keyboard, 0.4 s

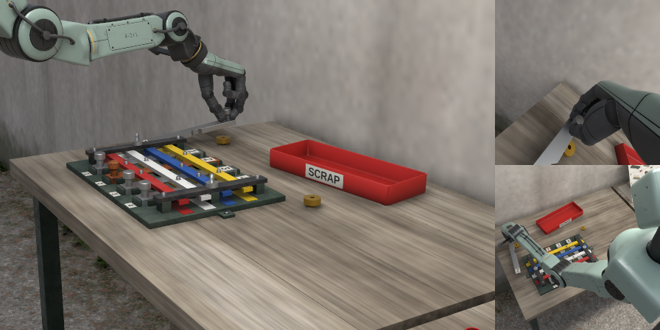R -46 446 1834, 15 99 6, 79 -16 59, 6, tips 20 43 148, 31 69 149, 7 67 149, -14 51 68. Base. Camera 501, 0 30 95, 100 -1 0

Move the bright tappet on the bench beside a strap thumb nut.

> d35 f4 s19 e8 j1 x6
